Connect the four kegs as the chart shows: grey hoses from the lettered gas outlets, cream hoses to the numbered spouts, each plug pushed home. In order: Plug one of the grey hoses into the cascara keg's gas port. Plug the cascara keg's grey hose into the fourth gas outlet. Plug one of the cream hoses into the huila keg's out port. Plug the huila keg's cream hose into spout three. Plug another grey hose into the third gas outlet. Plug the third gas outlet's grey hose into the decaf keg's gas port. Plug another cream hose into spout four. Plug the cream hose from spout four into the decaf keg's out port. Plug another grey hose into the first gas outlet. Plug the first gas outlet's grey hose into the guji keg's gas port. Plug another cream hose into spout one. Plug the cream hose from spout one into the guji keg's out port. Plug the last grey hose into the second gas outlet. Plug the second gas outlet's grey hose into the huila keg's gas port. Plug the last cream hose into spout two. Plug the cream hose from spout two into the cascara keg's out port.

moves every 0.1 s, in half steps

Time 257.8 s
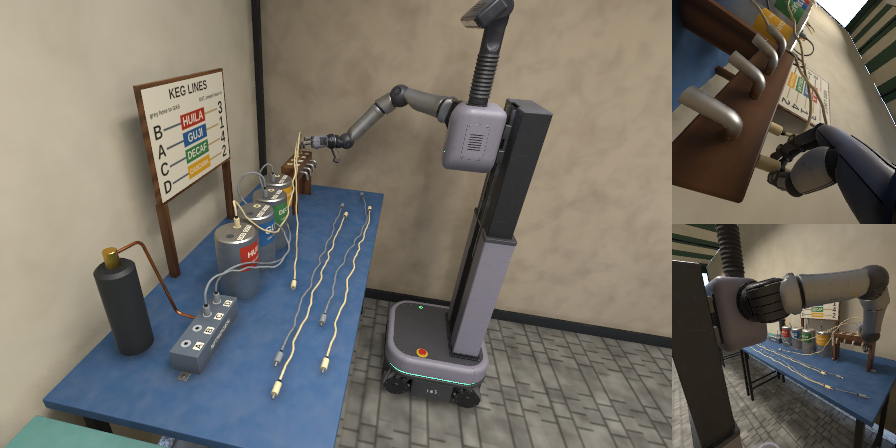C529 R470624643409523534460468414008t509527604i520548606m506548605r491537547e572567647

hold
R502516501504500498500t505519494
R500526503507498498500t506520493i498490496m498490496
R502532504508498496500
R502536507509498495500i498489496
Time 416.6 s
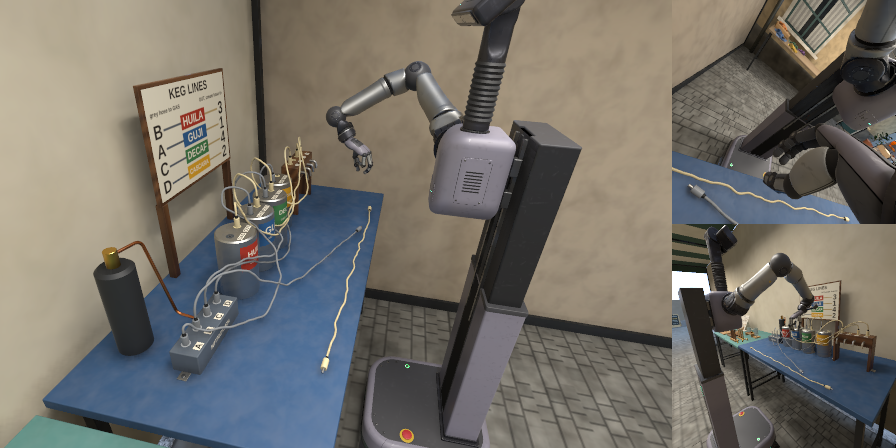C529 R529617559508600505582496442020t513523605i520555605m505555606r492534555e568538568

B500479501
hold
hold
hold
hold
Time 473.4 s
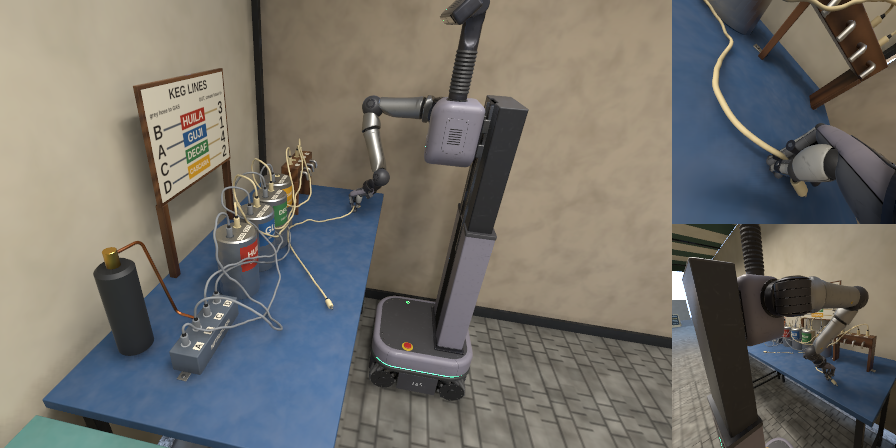C529 R530681607497600502417496555000t513539605i522540605m505536605r492536547e543578635

Rt501517493i495493497m499495496
Rt500503498i498502500m501506500r500499503
Rt499487500i499514501m501516501r500498507
Rt498482500i499515500m501520501r500499506
Rt498480500i500515499r500499505
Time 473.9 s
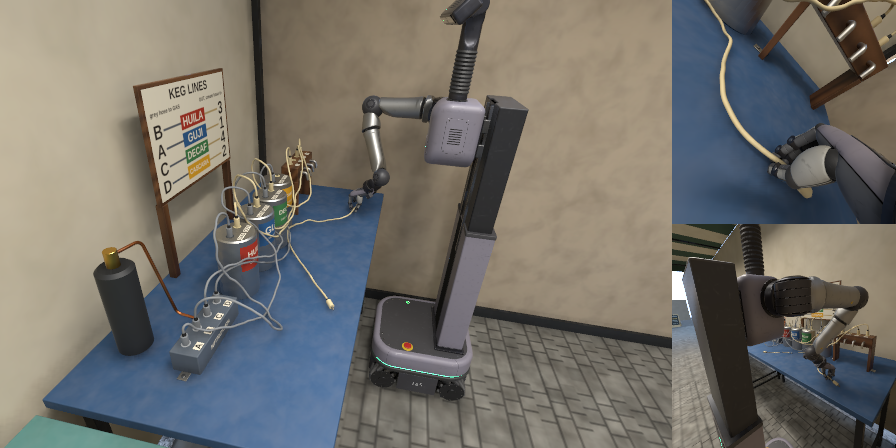C529 R530681607497600502417497555007t513530605i521550606m506549605r492534553e543578635

Rt499489500i499509499m499510500r500500503
Rt500496500
hold
hold
hold
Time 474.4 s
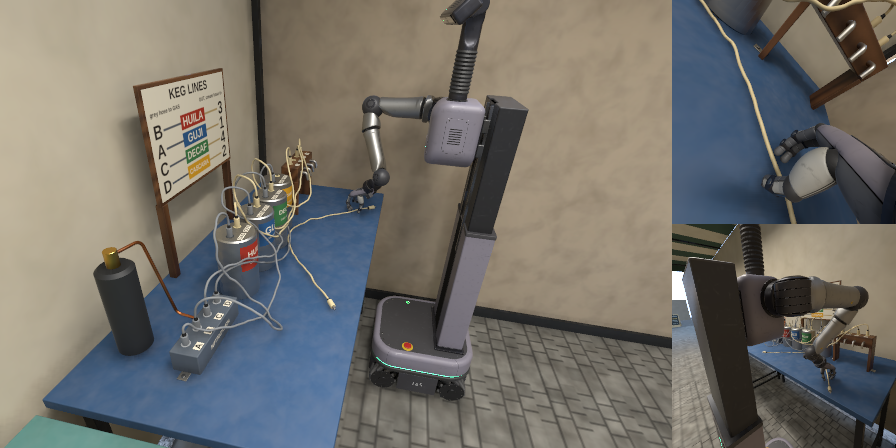C529 R530681607497600502417497555027t513520605i520559605m505559605r492534556e543578635

R500494500
R501484498
R500464500
R502442504
R501422511
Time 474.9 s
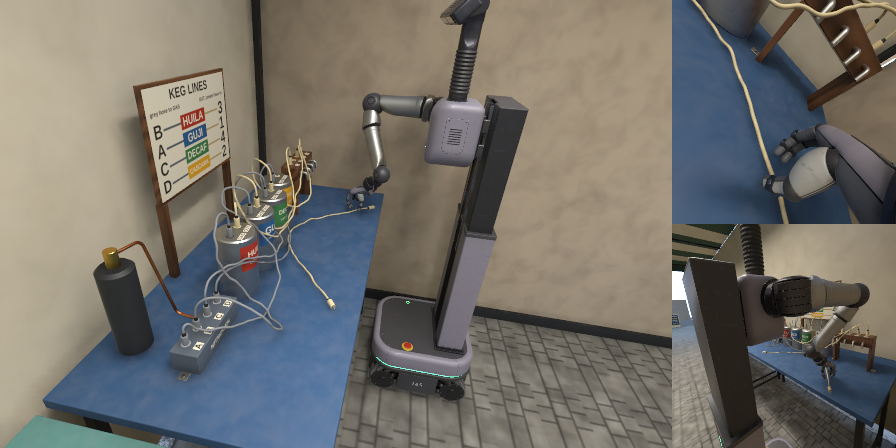C529 R530677607497600502417496555027t513520605i520559605m505559605r492534556e544574636

R505408519
R505410524e528416542
R506424522
R505446516
hold
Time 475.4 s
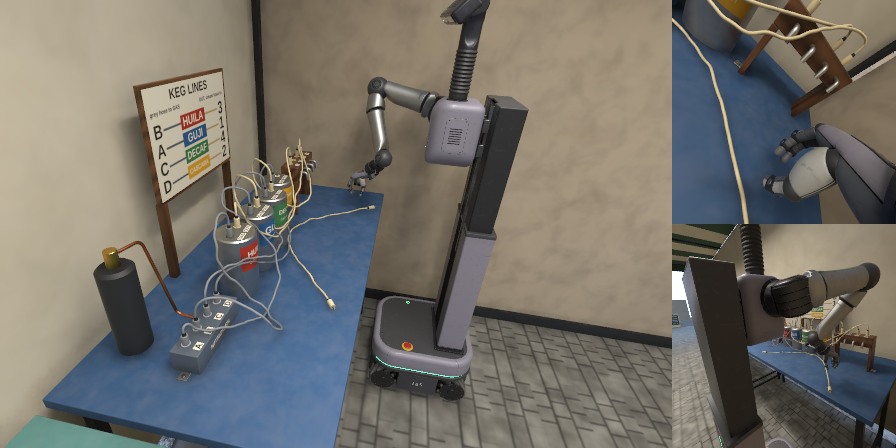C529 R531662611497600502417496555027t513520605i520559605m505559605r492534556e548560642

R502484504
hold
hold
hold
hold
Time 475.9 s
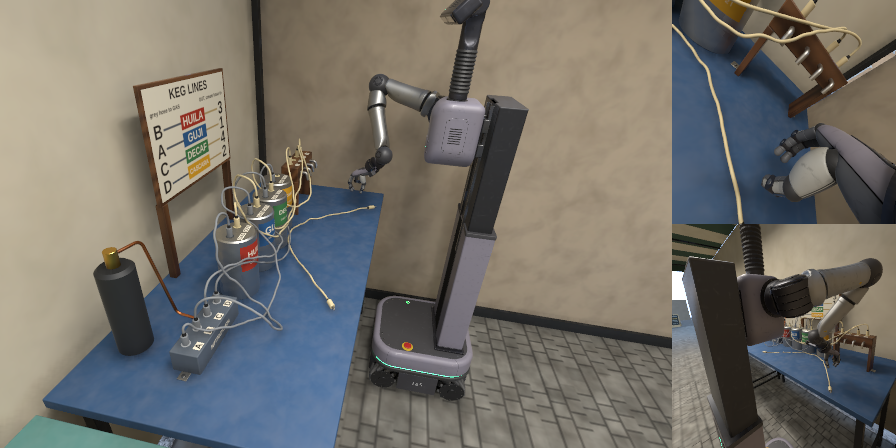C529 R531660612497600502417497555027t513520605i520559605m505559605r492534556e549558643

hold
hold
hold
hold
hold
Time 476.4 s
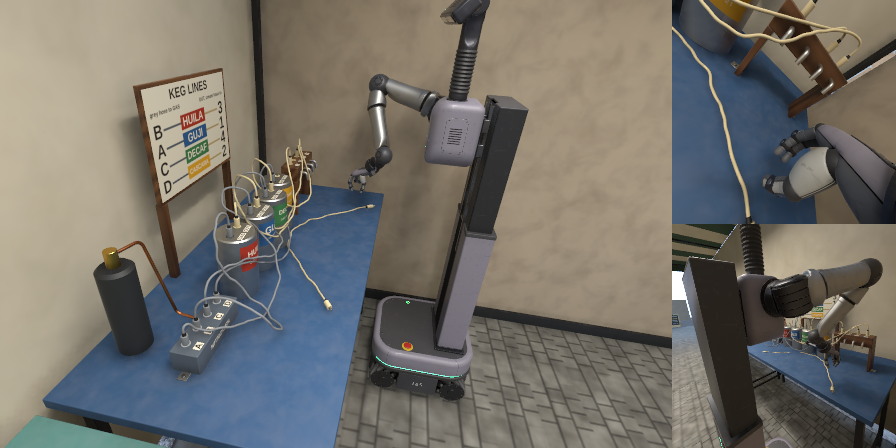C529 R531660612497600502417497555027t513520605i520559605m505559605r492534556e549558643

hold
hold
R495496496499492494500t500504500i500497500m500497500
R488490496499484489500t500504499i500499500m500499500
R476480495497468478500t501510498i500496499m500496499r500500498
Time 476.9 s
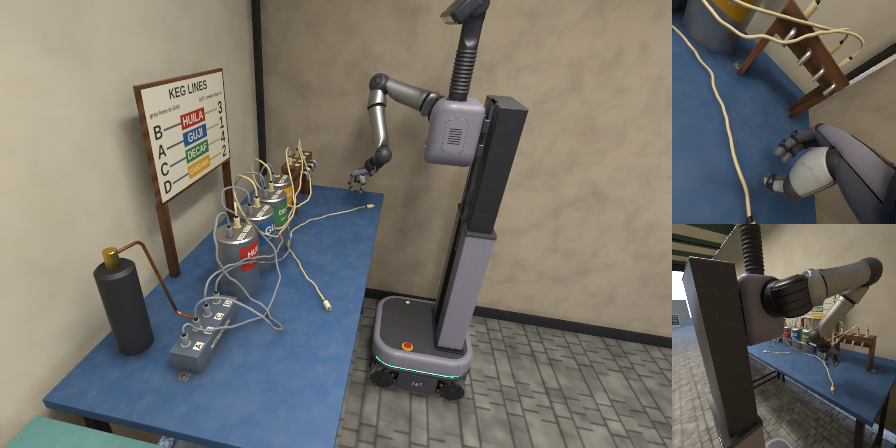C529 R531660612499600502415499553023t513522605i520557605m505557605r492534556e550556643

R466472492496452466500t500502500i501500500m500499500r500499500
R459464488494440458500t500507498i500497499m500497499r500500499
R454458487493432454500t499497501i500499501m500499501r500500501
R456454489492428458500t500503499i499499500m500498500
R458450493490424464500t500495501i500500501m500500501e513410407
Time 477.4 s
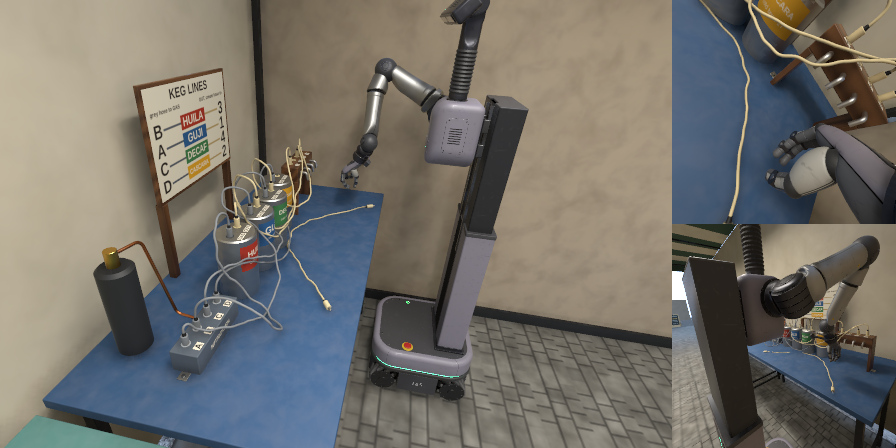C529 R525654611525597503405524518016t513527604i520555605m505555605r492534555e554541638

R466448502487420477500e516420407
R476444512483416489500t500496501e518432411
R484442521480414500500e522448436
R494444528480414503500e522460464
R500446530479414504500e522474491
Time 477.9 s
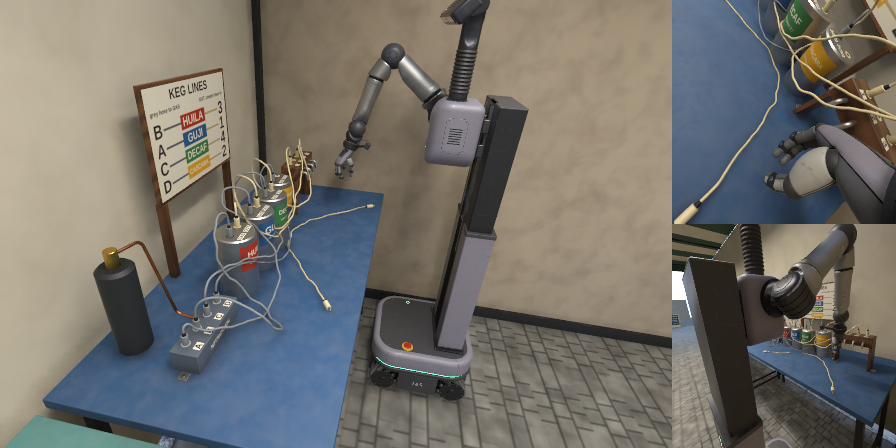C529 R520644613530595509412531464019t513523604i520555606m505555605r492534555e557528623

R501446531478414503500e518482509
R501446531478414503500
R501446531479414501500
R501448531480414503500
R502448534480414503500
